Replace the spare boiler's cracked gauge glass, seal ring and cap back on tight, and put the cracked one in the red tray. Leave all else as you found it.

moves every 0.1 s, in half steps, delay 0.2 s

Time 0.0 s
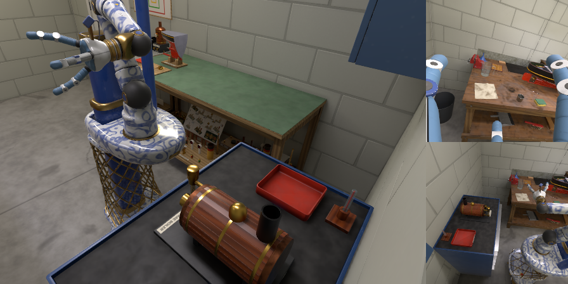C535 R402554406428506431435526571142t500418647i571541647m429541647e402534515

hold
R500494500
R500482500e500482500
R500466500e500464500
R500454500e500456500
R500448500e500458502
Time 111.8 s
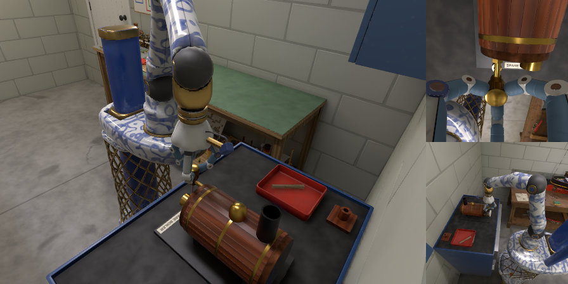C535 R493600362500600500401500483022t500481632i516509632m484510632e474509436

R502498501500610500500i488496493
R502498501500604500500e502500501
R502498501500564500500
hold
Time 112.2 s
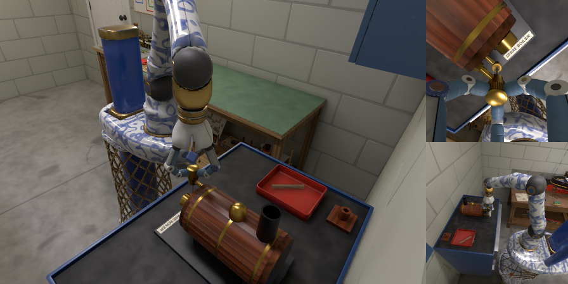C535 R493600363500600500416500554022t500481632i516509632m484510632e475510437

hold
R500498500500500500500
hold
Rt500505497i491497495m509494494
Rt500502499i497499498m503498498
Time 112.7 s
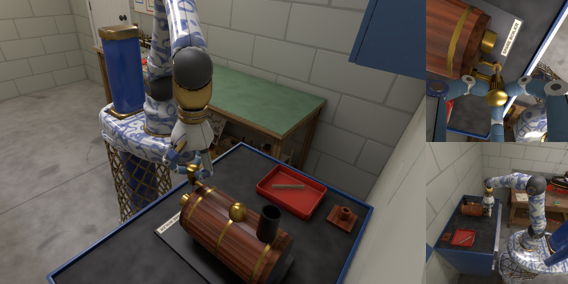C535 R493600363500600500434500576022t500480632i516510632m484509632e475510437

R500498500500498500500t500499500i501500500m499500500
R500498500500490500500t500499500i501500500m499501500
R500500500500476500500t500498500i502501500m498501500
R502500501500440500500t500498500i502501500m498501500
R502500501500406500500t500495500i504502500m496503500
R500500500500394500500t500496500i505502500m496502500
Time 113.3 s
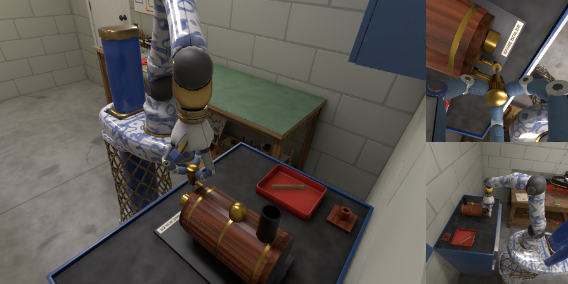C535 R493600363500600500424500565026t500478632i518511632m482510632e475510436

R498500499498392499500i503501500
R500498500499390498500
R500498500500390500500
R500500500500390500500
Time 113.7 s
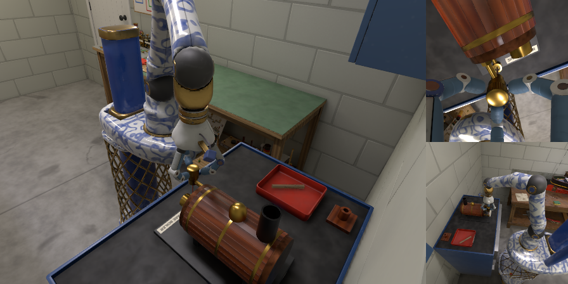C535 R493600363500600500401500490035t500474632i522513632m478513632e473509436

R500500500500392500500
R500500500500390500500
R500500500500390500500
R500500500500392500500
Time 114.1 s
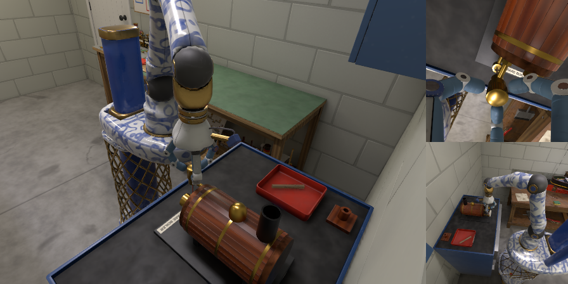C535 R493600363500600500442500419035t500474632i522513632m478513632e471509436

R500500500500392500500
R500500500500390500500
R500498500500390500500
R500498500500390500500
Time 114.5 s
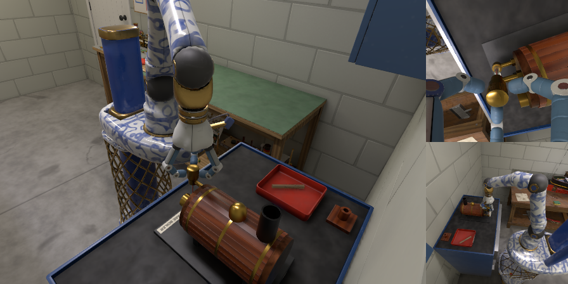C535 R494600363500600500521500402035t500474632i522513632m478513632e469509435

R498500499500392500500
R498500499500392500500
R500500500500390500500
R502500501500390500500
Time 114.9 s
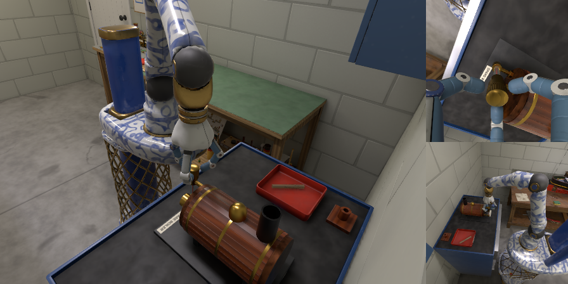C535 R493600363500600500581500442035t500474632i522513632m478513632e468509435

R500500500500390500500
R500500500500390500500
R500500500500390500500
R500500500500392500500
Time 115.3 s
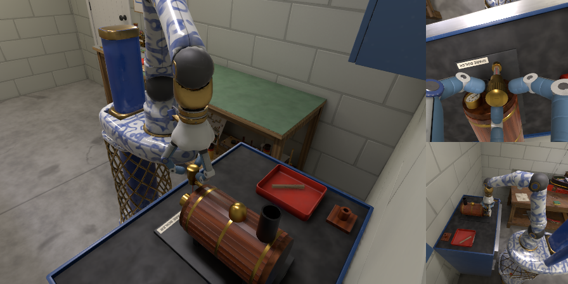C535 R493600363500600500597500522035t500474632i522513632m478513632e466509434

R500498500500390500500
R500498500500390500500
R500500500501400498500
R500500500501438498500
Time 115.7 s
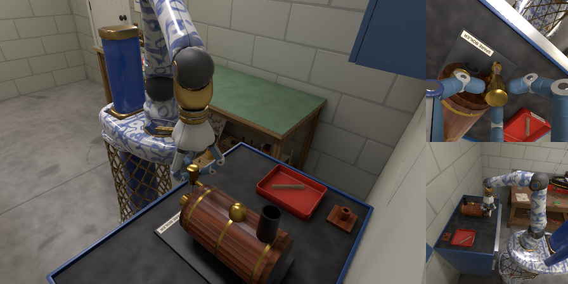C535 R493600363500600500548500588035t500474632i522513632m478513632e465509433

R500500500498478499500
hold
R499500502500500500500
hold
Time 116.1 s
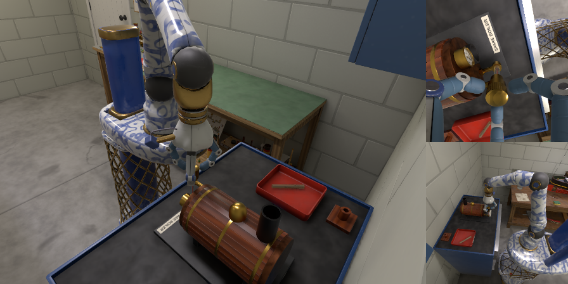C535 R494600363500600500501500600035t500474632i522513632m478513632e464509433

Rt500503500i498499500m502499500
Rt500506500i496498500m504498500
hold
Ri496498500m504498500
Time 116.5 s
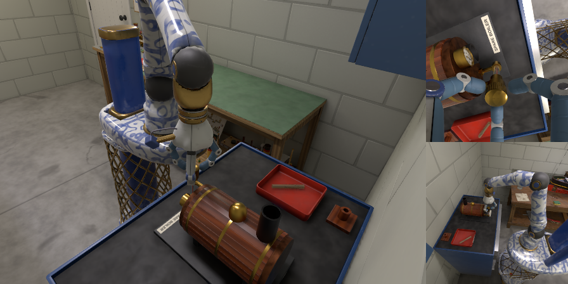C535 R493600363500600500501500600033t500475632i521512632m479512632e464509433

Rt500498500i496498500m504497500
R500500500500502500500m504497500
R500500500500504500500t500499500i499500500m501500500
R501500498500508500500t500506498i494496496m507496495
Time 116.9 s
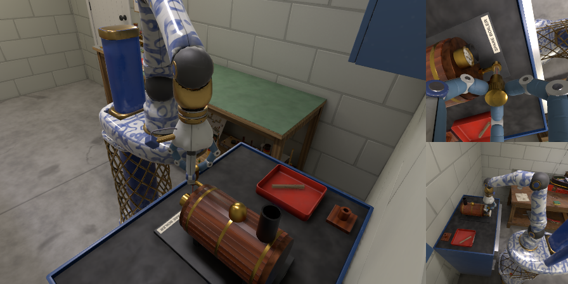C535 R493600363500600500502500600025t500477632i517510632m483509633e464509433

R501500498500520500500t500511495i487493491m513493490
R500500500500556500500t500513492i483490487m517490486
R498498499500590500500t500511493i484491488m516490487
R498498499500606500500
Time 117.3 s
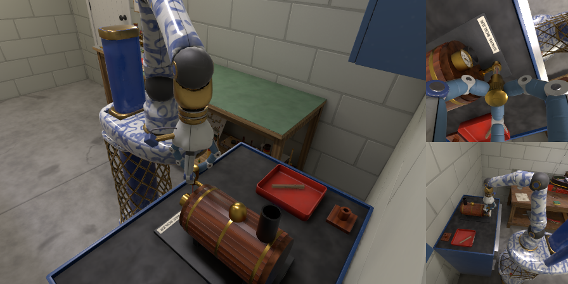C535 R494601363500600500516500599022t500480631i516509632m485510632e464509433

R498498499502610501500i484492488
R498498499502610501500
R498498499499610502500t500510494
R498498501499610502500
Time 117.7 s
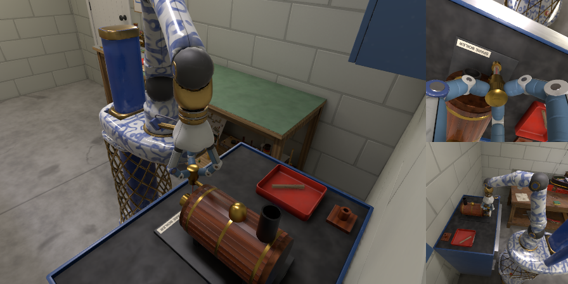C535 R494601362500600500588500548022t500481631i517509632m485510632e466509434

R498498501500612500500
R498498501500610500500
R498498501502610501500
R498498501502610501500
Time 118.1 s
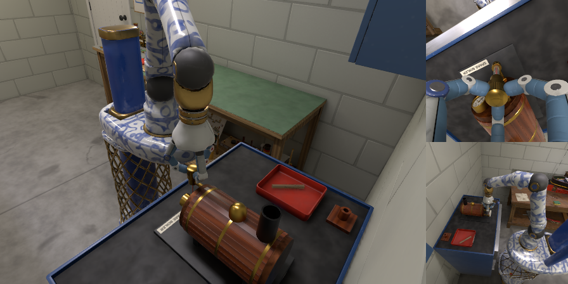C535 R494601362500600499597500477022t500481631i517509632m485510632e467509434

R499498502500608500500
R499498504500610500500i483493488m515488488e499500502
R499498502500610500500
R499498502502610501500
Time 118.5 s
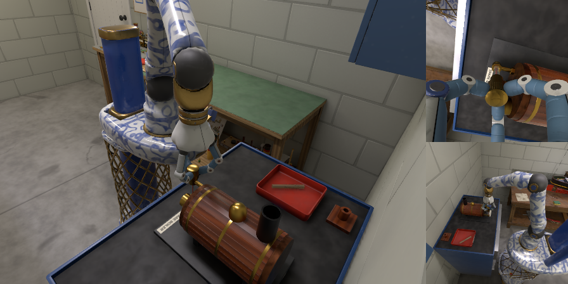C535 R494601362500600500548500412022t500481631i517509632m485510632e469509435

R499498502500610500500
R499498502500612500500
R499498502500612500500
R501498502500610500500
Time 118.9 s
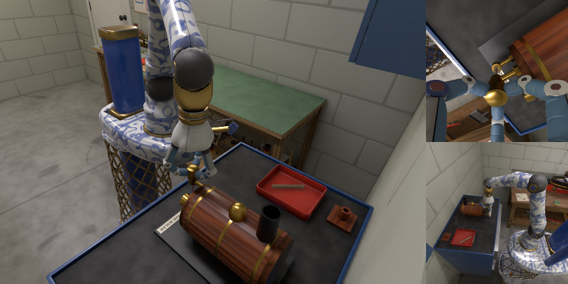C535 R493601362500600500456500410022t500481631i516509632m485510632e471509435

R501498502500610500500
R501498502501610498500
R501498502500610500500
R502498501500610500500
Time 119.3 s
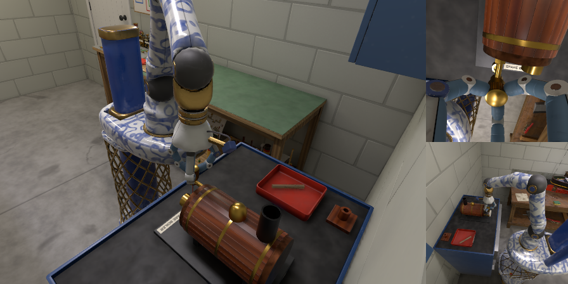C535 R493601362500600500404500473022t500481631i516509632m485510632e473509436

R502498501500610500500
R502498501500610500500
R502498501500602500500
R500498500500564500500i482494488
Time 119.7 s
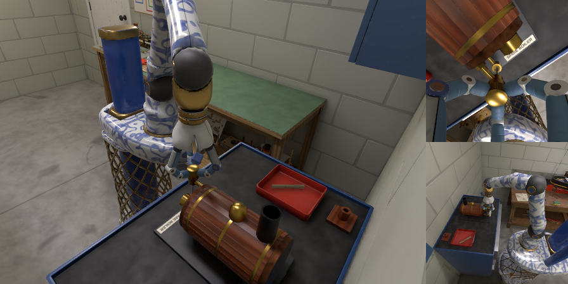C535 R493601363500600500416500554022t500481631i516509632m485510632e475510436

hold
hold
hold
hold
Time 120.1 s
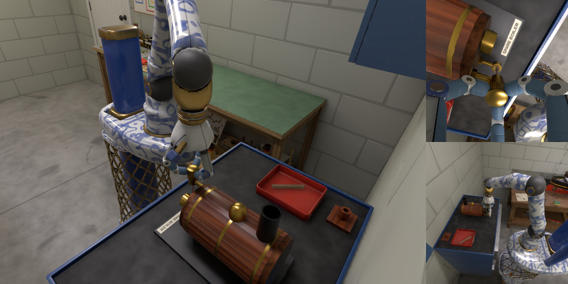C535 R493601363500600501434500575022t500481631i516509632m484510632e476510437

hold
R500496500
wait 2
Rt500505496i491497494m508494494
R500496500498498499500t500500499i499500500m501500500
R500496500498490499500t500499500i501500500m499500500
R500498500500476500500t500498500i502501500m499501500
R500498500500442500500t500498500m498501500
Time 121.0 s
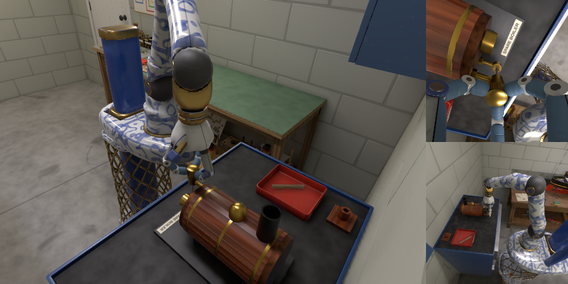C535 R493601363500600500434500575022t500480632i516510632m484510632e475510437

R500498500500408500500t500498499i502501499m498502499
R500500500500394500500t500496500i505502500m495503500
R500500500500390500500m496502500
R500500500500390500500t500498501i503501501
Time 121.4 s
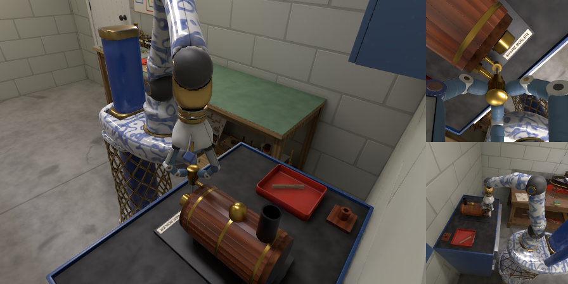C535 R493600363500600500409500541027t500477632i518511632m482511633e474510437

R500500500500392500500
R500500500500392500500
R500500500501390498500
R500500500501390498500
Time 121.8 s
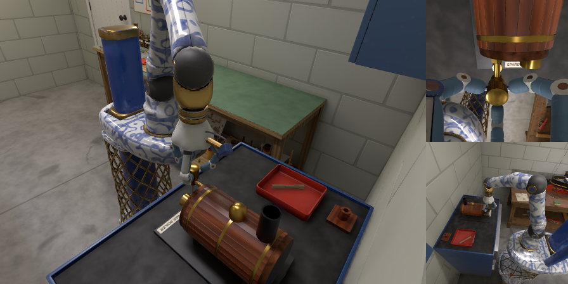C535 R494600363500600500414500450035t500474632i522513633m478513633e472509436

R500500500500392500500
R500500500500392500500
R500498500500390500500
R500498500500390500500
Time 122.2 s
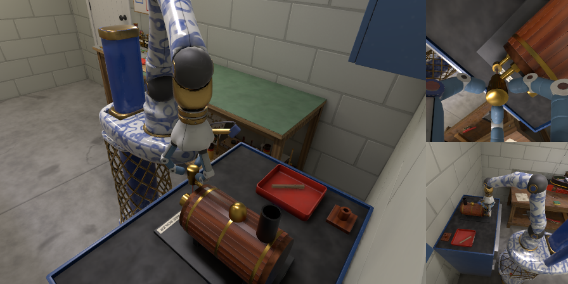C535 R493601363500600500469500405035t500474632i522513633m478513633e471509435

R500500500500390500500
R500500500501390498500
R500500500501390498500
R500500500500390500500
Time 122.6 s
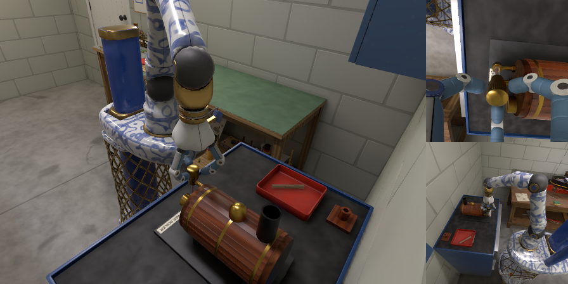C535 R494600363500600500559500420035t500474632i522513633m478513633e469509435

R500500500500392500500
R500500500500390500500
R500500500500390500500
R500500500500390500500
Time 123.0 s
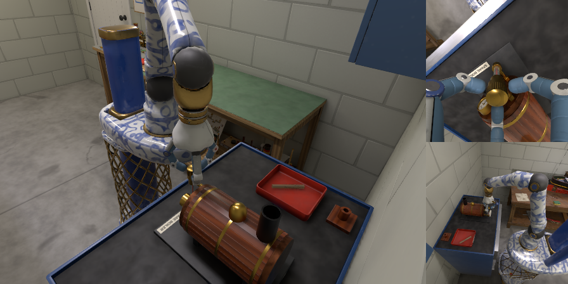C535 R494601363500600500600500491035t500474632i522513633m478513633e467509434

R500498500498390499500
R500498500499390498500
R499500502500392500500
R500500500500392500500e485502494
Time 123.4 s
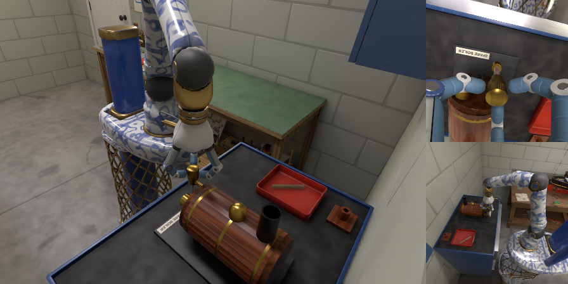C535 R494600362500600500580500560035t500474632i522513633m478513633e466509434

R500500500500398500500
R498500499500436500500
hold
hold
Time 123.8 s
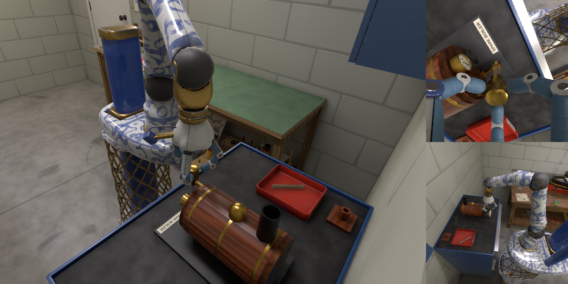C535 R493600363500600500506500600035t500474632i522513633m478513633e463510432

hold
Rt500506500i495497500m504497500
hold
Rt500505500i495497500m504497500
Rt500503500i495497500m505497500
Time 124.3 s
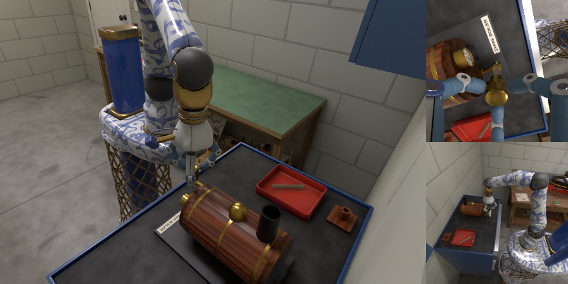C535 R493600363500600500502500600033t500476633i522512633m479513633e463510432

Rt500498500i498499500
R500500500500502500500t500500499i496498498m503498498
R500500500500508500500t500506496i490494493m509495493
R500500500500520500500t500509494i486493490m513493490
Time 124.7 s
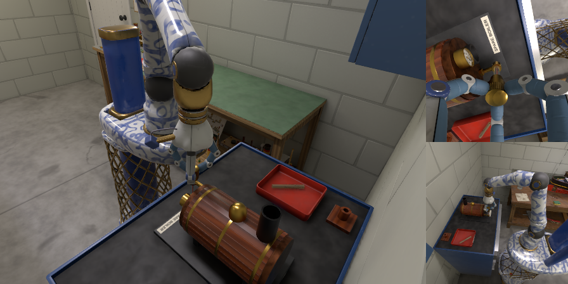C535 R493600363500600500502500600025t500479633i517510634m483510634e463510432

R500498500500556500500t500508495i487493491
R500498500500592500500i488494492m511493492
R500498500500606500500i487493491m512492491
R498498499500608500500t500509495i485493490m514491490
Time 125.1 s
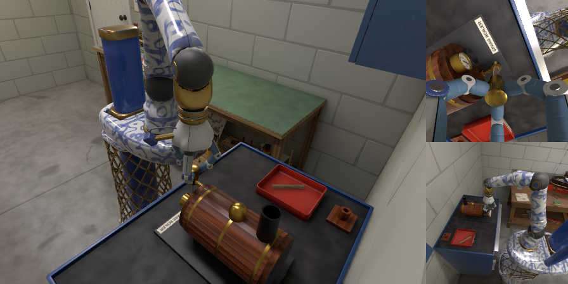C535 R494601363500600500524500597022t500480632i516509632m484510632e463510433

R498498499499612502500t500510494i484492488m515491489
R498498499501610502500t500511493i483491487m516490487
R498498499502610501500
R498498499500610500500m516490488
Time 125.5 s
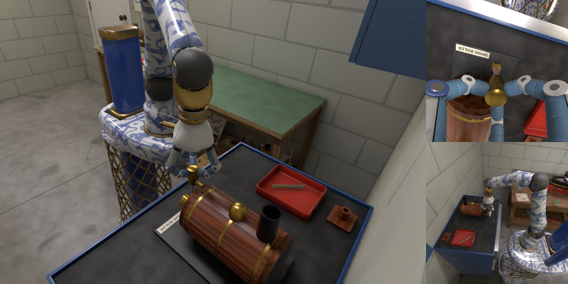C535 R494601363500600500592500539022t500481632i516509632m484510632e466509434

R498498499500610500500
R498498501500610500500
R498498501502610501500
R498498501502610501500
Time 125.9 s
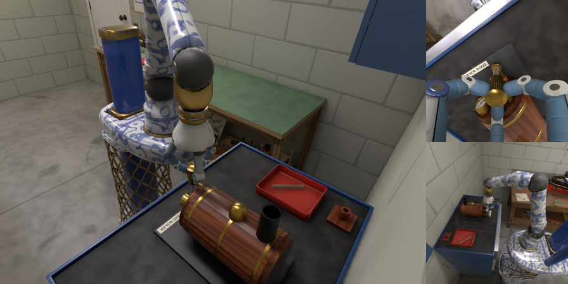C535 R494601362500600500594500467022t500481632i516509632m484510632e467509434

R498498501502610501500
R498498501500610500500
R498498501500610500500
R499498504502610501500
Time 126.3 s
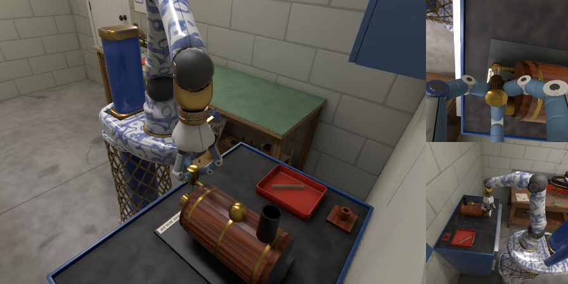C535 R494601362500600500528500404022t500481632i516509632m484510632e470509435

R499498502502610501500
R499498502500610500500
R499498502500610500500
R499498502500610500500t500510494i484493489m514490490
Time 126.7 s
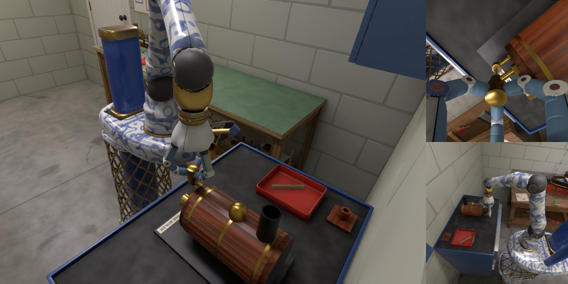C535 R493601362500600500447500415022t500481632i516508632m484510632e472510435

R500500500500496500500t500511493i481493487m514488488
Ri479495486m513486488
Ri481494487
Rm515489488
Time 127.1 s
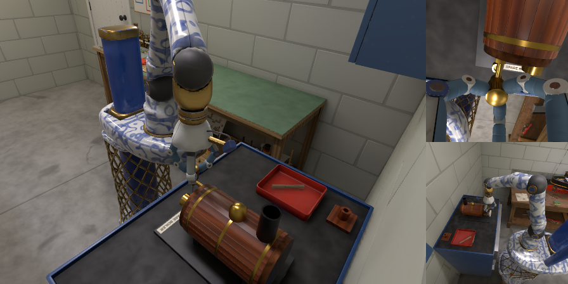C535 R493601362500600500423500436022t500480632i516508632m484510632e472510436

hold
hold
R499500502500514500500
R499500502500532500500
R499500502500544500500
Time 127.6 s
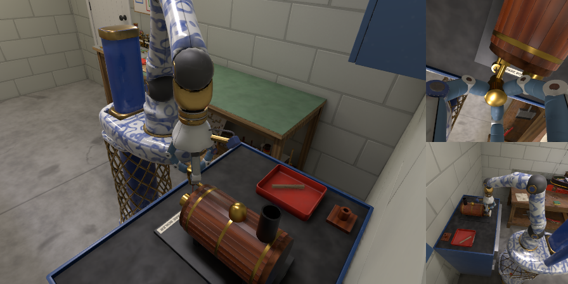C535 R493601362500600500424500436022t500480632i516508632m484510632e472510436

R500500500500498500500
Ri479496487m512485488
hold
hold
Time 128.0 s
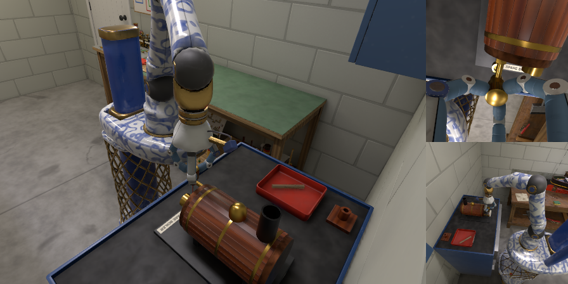C535 R493601362499600500418499443022t500480632i517507632m485511632e473510436

hold
Rt500510493i484494489m513489490
R499498502500502500500t500505497i491498496m506494496
Rt500499500i499500500m500500501
Ri501501500m499500500
R500498500500502500500t500498500i501501500m498501500
R500496500t500498499i501501499m497501499
R500482500t500496499i503502499m496502499
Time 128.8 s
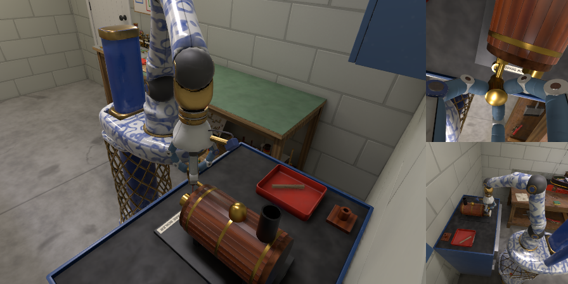C535 R493601362499600500418499443025t500479632i518508633m484512633e473510436

R500464500t500491500i509507499m491504500
R499454504500498500500t500491501i510507500m491504501
R495448509498498499500t500494501i507505501
R492444523489492495500i503502500m496501500
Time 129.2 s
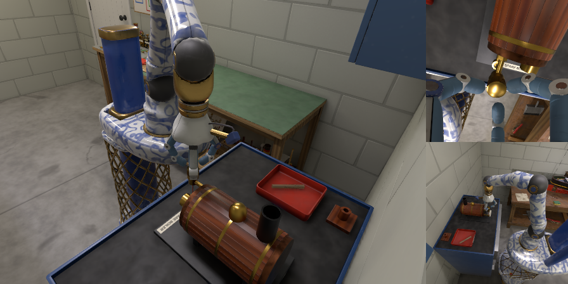C535 R493595362499600500418499443038t500472632i523512632m478514632e472509437

R488444534477486492500i500501500
R485452539467484491500
R487462538461484489500
R488468536459484491500
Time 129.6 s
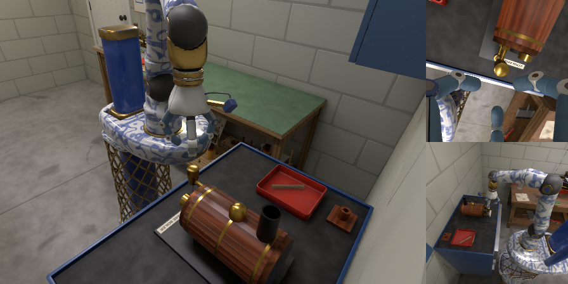C535 R491582369505599484423493436048t500468633i528516633m473516633e462504454

R487470538459484491500
R487472538466486495500
R486476536478488498500
R492486521490494499500
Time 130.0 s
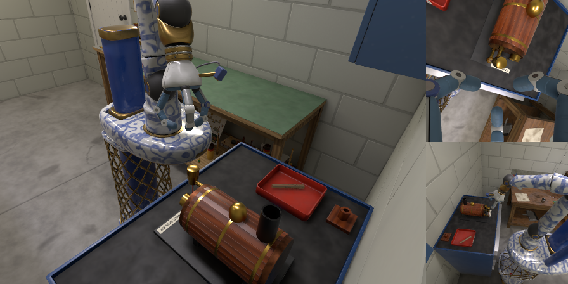C535 R488575376515589456430478432048t500468633i528516633m472516633e447506477

hold
hold
hold
hold
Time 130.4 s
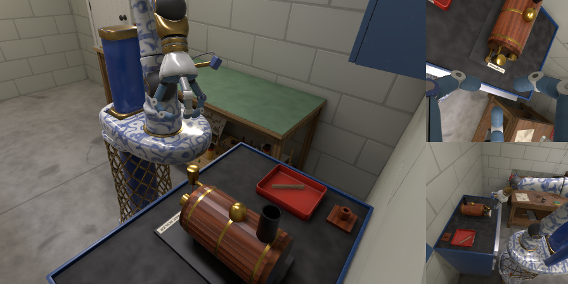C535 R488574379516587453432475431048t500468633i528516633m472516633e444507482

hold
hold
hold
hold
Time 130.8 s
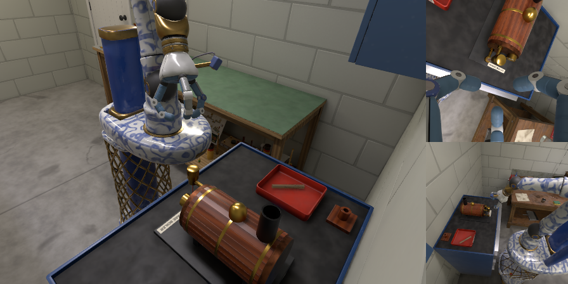C535 R488574379516587453432475431048t500468633i528516633m472516633e444507482

hold
hold
hold
hold
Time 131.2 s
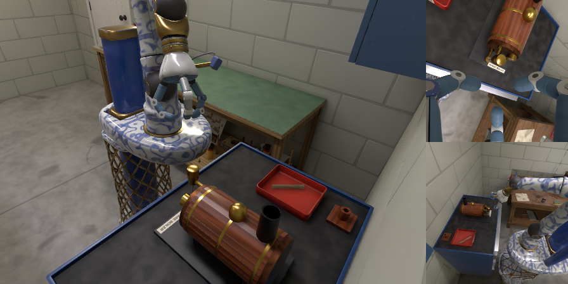C535 R488574379516587453432475431048t500468633i528516633m472516633e444507482

done
